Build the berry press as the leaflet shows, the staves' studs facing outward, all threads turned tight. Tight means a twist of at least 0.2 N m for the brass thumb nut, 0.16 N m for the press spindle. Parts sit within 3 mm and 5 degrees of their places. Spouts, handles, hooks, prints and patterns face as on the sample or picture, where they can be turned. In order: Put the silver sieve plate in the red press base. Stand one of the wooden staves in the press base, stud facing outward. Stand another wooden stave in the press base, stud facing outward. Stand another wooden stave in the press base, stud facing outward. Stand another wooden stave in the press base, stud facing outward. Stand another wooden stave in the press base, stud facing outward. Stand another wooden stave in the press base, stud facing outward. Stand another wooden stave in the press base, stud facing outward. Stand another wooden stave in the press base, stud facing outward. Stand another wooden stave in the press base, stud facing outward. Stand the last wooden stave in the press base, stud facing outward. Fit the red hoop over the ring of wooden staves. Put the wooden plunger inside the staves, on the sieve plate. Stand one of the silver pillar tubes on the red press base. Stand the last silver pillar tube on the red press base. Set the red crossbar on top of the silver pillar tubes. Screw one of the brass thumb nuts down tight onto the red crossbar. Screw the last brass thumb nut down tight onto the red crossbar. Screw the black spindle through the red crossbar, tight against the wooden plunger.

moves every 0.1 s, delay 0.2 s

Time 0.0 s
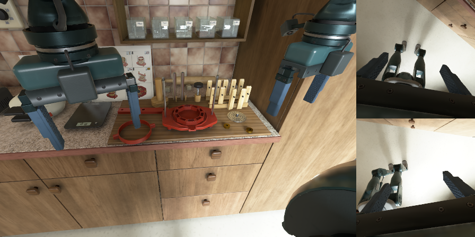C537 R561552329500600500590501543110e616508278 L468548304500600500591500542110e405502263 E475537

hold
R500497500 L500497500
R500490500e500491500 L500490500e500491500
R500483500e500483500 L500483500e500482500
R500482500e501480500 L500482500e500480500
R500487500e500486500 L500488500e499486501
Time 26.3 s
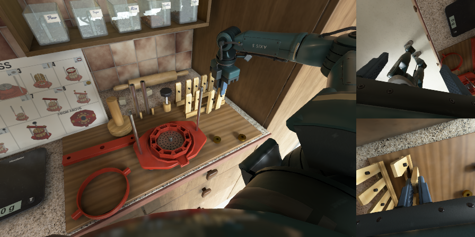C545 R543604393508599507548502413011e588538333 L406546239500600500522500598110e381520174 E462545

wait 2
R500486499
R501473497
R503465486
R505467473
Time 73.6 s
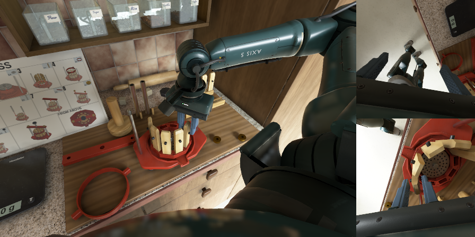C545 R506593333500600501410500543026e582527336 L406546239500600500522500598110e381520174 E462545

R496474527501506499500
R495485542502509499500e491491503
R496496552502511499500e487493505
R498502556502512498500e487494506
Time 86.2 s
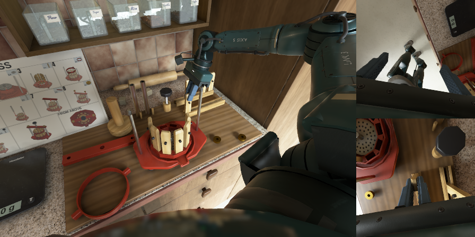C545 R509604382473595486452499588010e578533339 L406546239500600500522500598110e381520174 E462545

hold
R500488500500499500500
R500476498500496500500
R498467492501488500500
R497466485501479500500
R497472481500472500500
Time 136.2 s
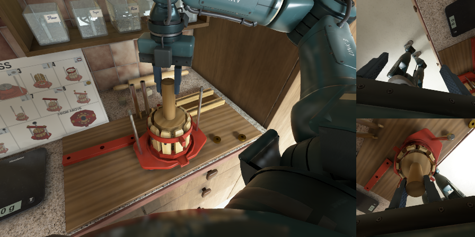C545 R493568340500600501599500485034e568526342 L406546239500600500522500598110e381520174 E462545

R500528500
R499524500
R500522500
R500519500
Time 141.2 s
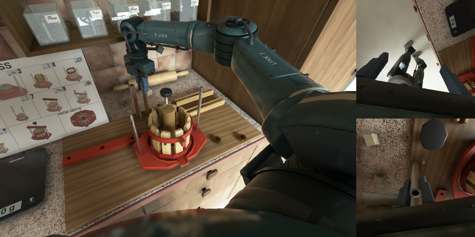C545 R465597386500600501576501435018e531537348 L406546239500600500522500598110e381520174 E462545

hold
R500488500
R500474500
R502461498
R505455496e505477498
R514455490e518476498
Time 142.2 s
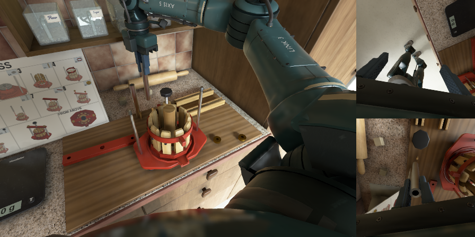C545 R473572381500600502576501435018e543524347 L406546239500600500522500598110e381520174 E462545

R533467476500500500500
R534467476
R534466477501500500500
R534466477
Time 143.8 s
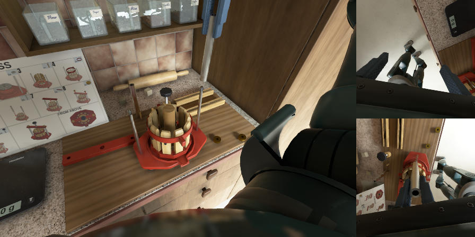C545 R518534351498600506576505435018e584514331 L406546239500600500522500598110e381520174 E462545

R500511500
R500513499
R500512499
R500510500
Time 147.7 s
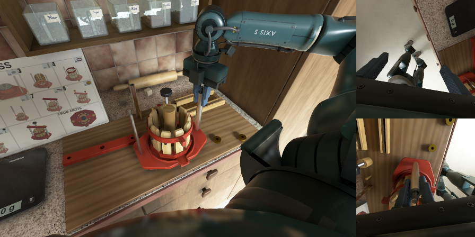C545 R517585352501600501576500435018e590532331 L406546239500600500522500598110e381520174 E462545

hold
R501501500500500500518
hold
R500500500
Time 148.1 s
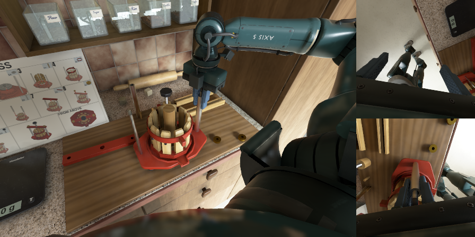C545 R517587352501600501576500435019e590532331 L406546239500600500522500598110e381520174 E462545

hold
hold
hold
R500487500
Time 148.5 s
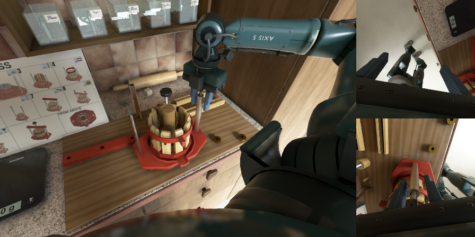C545 R517587352501600501576500435036e590532331 L406546239500600500522500598110e381520174 E462545

R500473500
R500460500
R498454501e495484501
R488459506
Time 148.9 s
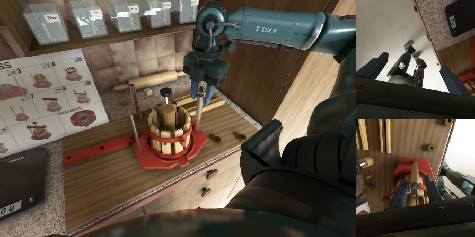C545 R517577352500600501576500435036e589530331 L406546239500600500522500598110e381520174 E462545

R475471511
R462487518500500500500
R455499522
R452508523e454484517
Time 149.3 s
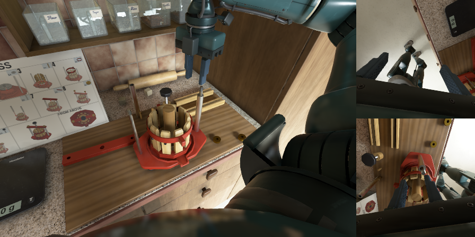C545 R507564357501600501576500435036e579521336 L406546239500600500522500598110e381520174 E462545

R451512523e452488515
R451514524e450493513
R452515524e449498511
R452515524e448501508
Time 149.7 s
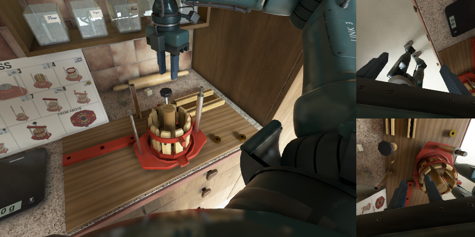C545 R487568366501600500576500435036e559515342 L406546239500600500522500598110e381520174 E462545

R452515524
R453515523
R456515522
R468517517
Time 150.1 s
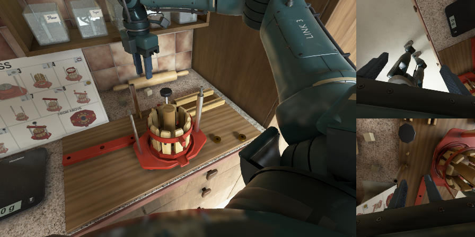C545 R467574375501600500576500435036e536517345 L406546239500600500522500598110e381520174 E462545

R481517511
R492511506
hold
hold
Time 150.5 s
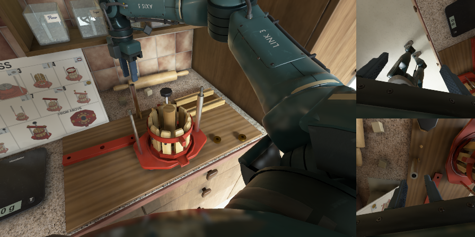C545 R457580380500600500576500435036e524522344 L406546239500600500522500598110e381520174 E462545

hold
R500509500
R499518500
R499523500
R499521500
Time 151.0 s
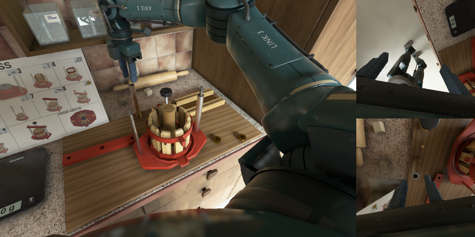C545 R457583380500600501576500435036e524524345 L406546239500600500522500598110e381520174 E462545

R499520500
R500519500
R500517501
R500515500
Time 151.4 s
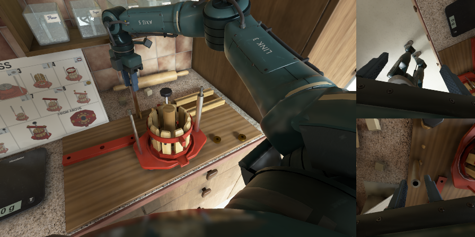C545 R457592380500600501576500435036e524527345 L406546239500600500522500598110e381520174 E462545

R500509500
hold
hold
R500500500500500500464
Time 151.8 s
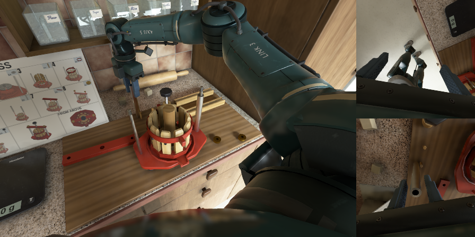C545 R457597380500600501576500435036e524530346 L406546239500600500522500598110e381520174 E462545

hold
hold
hold
hold
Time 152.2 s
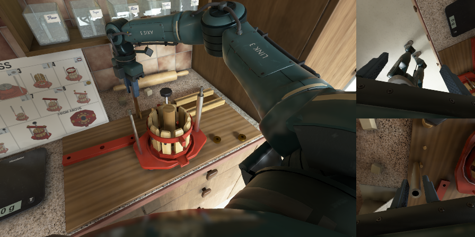C545 R457597380500600501576500435020e524530346 L406546239500600500522500598110e381520174 E462545

hold
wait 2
R500486500
R500472499
R500458497
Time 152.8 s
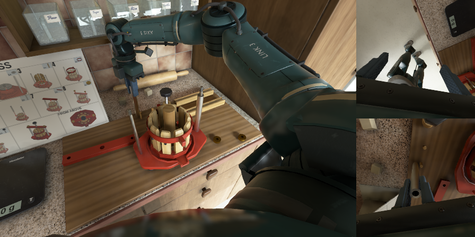C545 R457597380500600501576500435018e524529346 L406546239500600500522500598110e381520174 E462545

R502452492e505474495
R505452481
R508457470
R510460463501500500500
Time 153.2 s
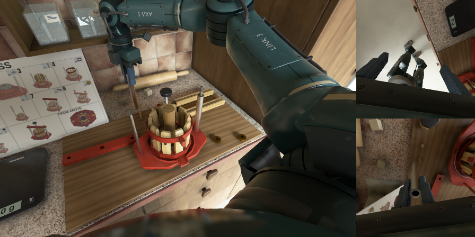C545 R457579378500600501576501435018e527519344 L406546239500600500522500598110e381520174 E462545

R510461461
R510462460501500501500
R510462460
R510462461e514478490
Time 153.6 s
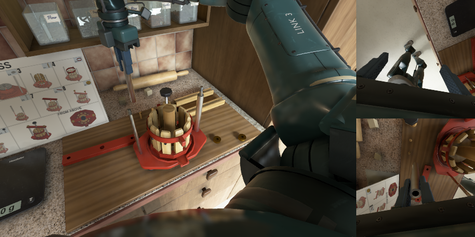C545 R461562363500600503576502435018e536509342 L406545239500600500522500598110e381520174 E462545

R509462461500500500500
R509462460501500500500
R510463460
R511467459501500500500
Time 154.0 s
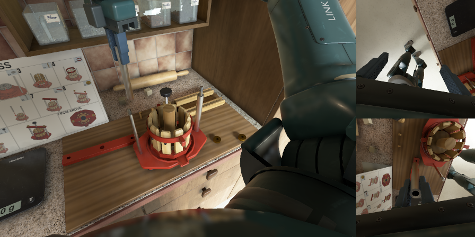C545 R465546346499600504576504435018e542500337 L406546239500600500522500598110e381520174 E462545

R510473460
R508488468e506488492
R505501478500500500500
R503506490
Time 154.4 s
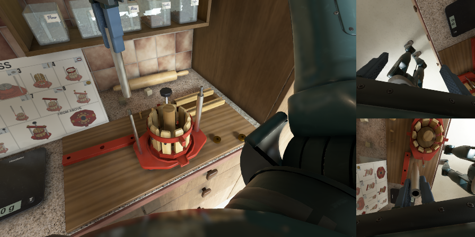C545 R470533330498600506576505435018e545494333 L406545239500600500522500598110e381520174 E462545

hold
hold
hold
R499505499
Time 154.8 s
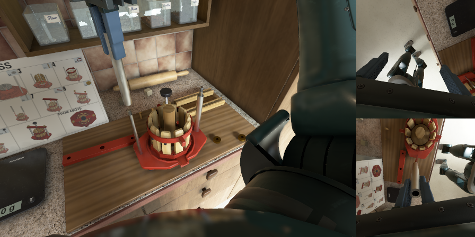C545 R471535326498600506576505435018e546494333 L406546239500600500522500598110e381520174 E462545

R500511499
R500513500
R500512501
R500510500
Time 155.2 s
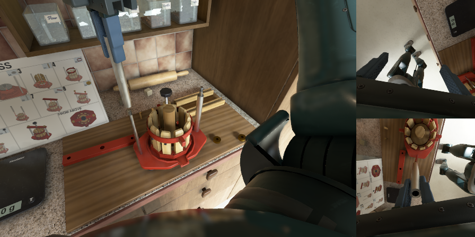C545 R471538326498600506576505435018e546495334 L406546239500600500522500598110e381520174 E462545

R500508500
R500505500
hold
hold
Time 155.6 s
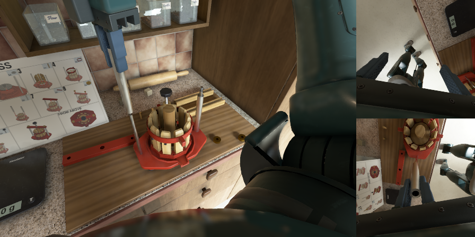C545 R471542326498600506576505435018e546497335 L406546239500600500522500598110e381520174 E462545

hold
R501501499
R502504498
R502507498
R501511499499500499500
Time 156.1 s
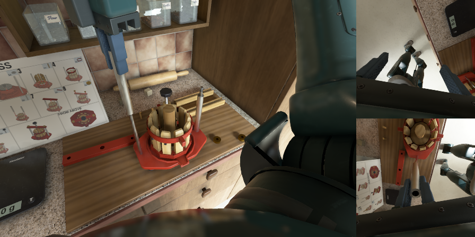C545 R471542325498600507576506435018e547497335 L406546239500600500522500598110e381520174 E462545

R500516501497500498500
R499520503496500497500
R498524503495499497500e495508505
R498529503496499497500
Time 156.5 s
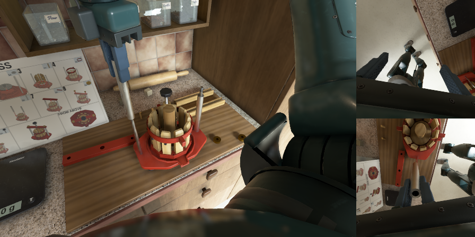C545 R471548326498600505576504435018e546499337 L406546239500600500522500598110e381520174 E462545

R499533502
R500537501
R500539500
R500539500
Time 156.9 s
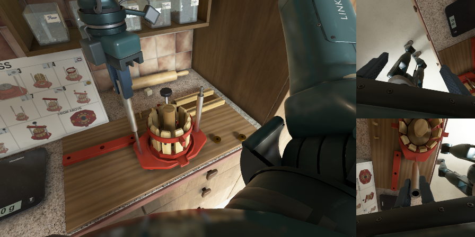C545 R470562327500600501576501436018e545504339 L406546239500600500522500598110e381520174 E462545

R500537500e497511506
R501534500e496510505
R501529500e496509504
R501526500500501500500
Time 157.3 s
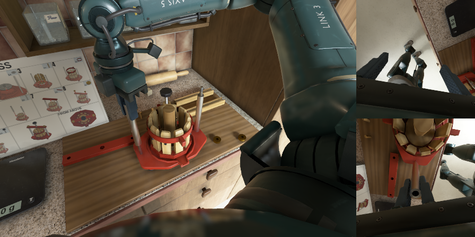C545 R470578327500600501577500436018e543510342 L406546239500600500522500598110e381520174 E462545

R501521500
R501516500
R501508500
hold
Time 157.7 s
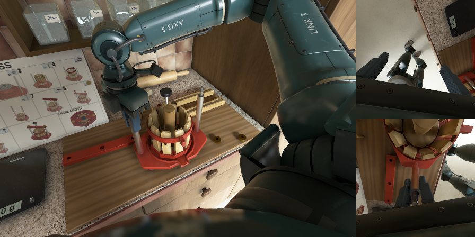C545 R470587327500600501576500435018e542513344 L406546239500600500522500598110e381520174 E462545

R501501500
hold
R501501500500500500518
hold
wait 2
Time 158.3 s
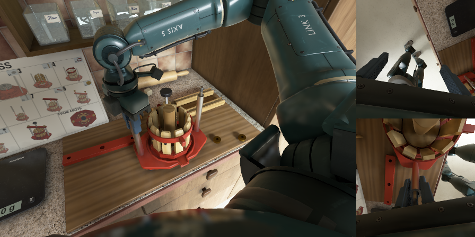C545 R470587327501600501576500435023e542514344 L406546239500600500522500598110e381520174 E462545

hold
hold
R500487500
R500473500
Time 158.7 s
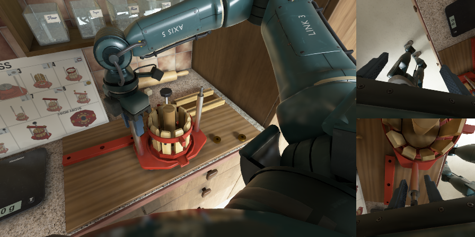C545 R470587327500600501576500435036e542514344 L406546239500600500522500598110e381520174 E462545

R500460500
R498454500500500500522e504480491
R488458503500504500500
R476470506500508500500
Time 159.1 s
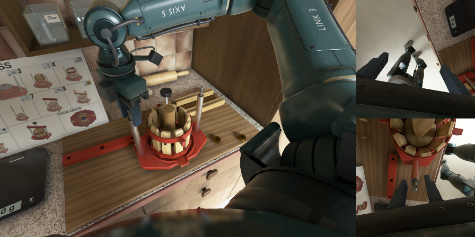C545 R470573327500600501576500435037e544508341 L406546239500600500522500598110e381520174 E462545

R465491510500512500500
R460510512500513500500
R464529511500512500500
R471542508500510500500
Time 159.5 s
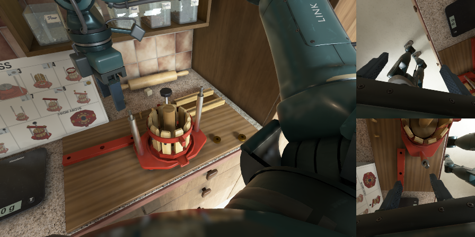C545 R457567331501600501565500424058e532505339 L406546239500600500522500598110e381520174 E462545

R475549508500509500500
R476550508500509501500e472522501
R476550508500508501500e472522499
R476550507500508501500
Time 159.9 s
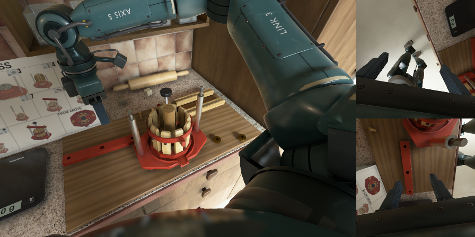C545 R445586334501600500554500416058e519514340 L406546239500600500522500598110e381520174 E462545

R477548507500508501500
R479546507501508500500
R485537505501505500500
R491527502500503501500
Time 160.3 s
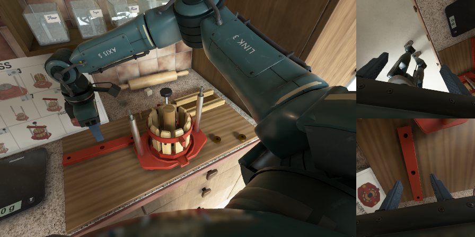C545 R436606337501600500544500410058e507525339 L406546239500600500522500598110e381520174 E462545

R496514501
hold
hold
hold
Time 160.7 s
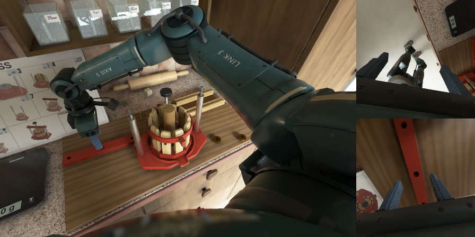C545 R433613337500600500541500409058e504530338 L406546239500600500522500598110e381520174 E462545

R499509500
R499518499
R499523498
R499521499
R500519499
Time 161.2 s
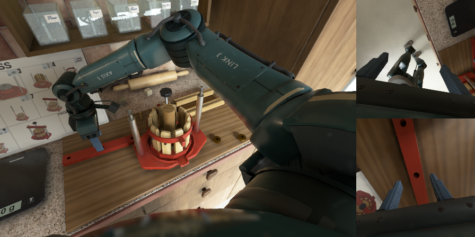C545 R433618337500600500541500409058e503534338 L406546239500600500522500598110e381520174 E462545

R500515500
R500509501
hold
R500501500
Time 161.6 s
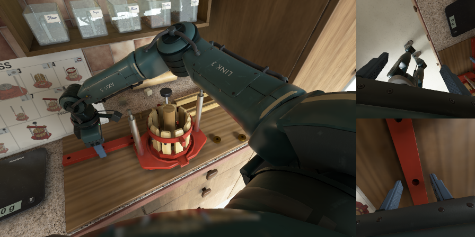C545 R433625337500600500542500409058e502538337 L406546239500600500522500598110e381520174 E462545

R500500500500500500460
R500500500500500499460
R500500500500500500460
R500500500500500500500
R500500500
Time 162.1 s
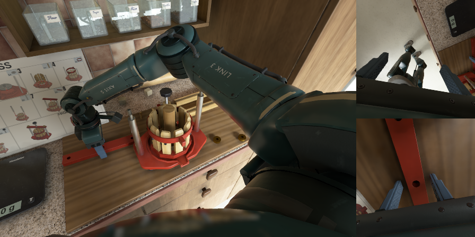C545 R433626337500600500542500409058e501538337 L406546239500600500522500598110e381520174 E462545

R500500500500500500460
R500500500500500500460
R500500500500500500462
hold
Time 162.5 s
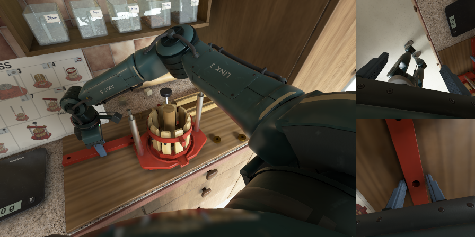C545 R433626337500600500542500409035e501538337 L406546239500600500522500598110e381520174 E462545

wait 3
R501487500
R501472500
R502453500
R505442499e513465502
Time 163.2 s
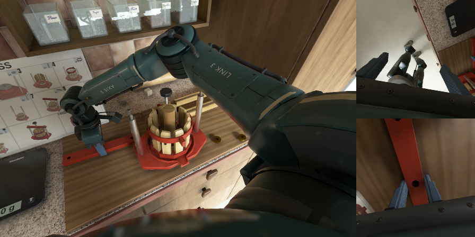C545 R434623336500600500542500409035e503535338 L406546239500600500522500598110e381520174 E462545

R508439499e516462501
R511441500
R514442500500499500500
R517443500
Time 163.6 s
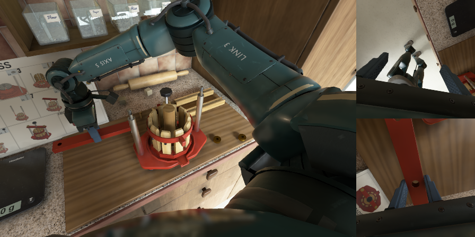C545 R436601337500600500542500409035e509521339 L406546239500600500522500598110e381520174 E462545

R523447500501499501500
R531452500
R538457501501499500500
R541460501501498500500e543480500
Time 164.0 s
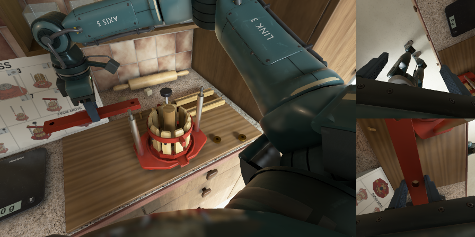C545 R444579337499600502543502410035e522510339 L406546239500600500522500598110e381520174 E462545

R545465501501498500500e547484499
R548472501501499500500e550490498
R552482502501499500500e553498498
R555491503502498500500e556505498
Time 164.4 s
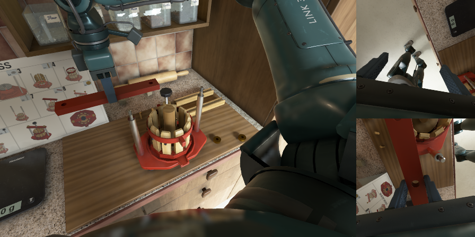C545 R462565338499600503545503411035e541504339 L406546239500600500522500598110e381521174 E462545

R555495503502498500500e556510496
R552497502501498500500e552512493
R539502501
R524507501501499500500
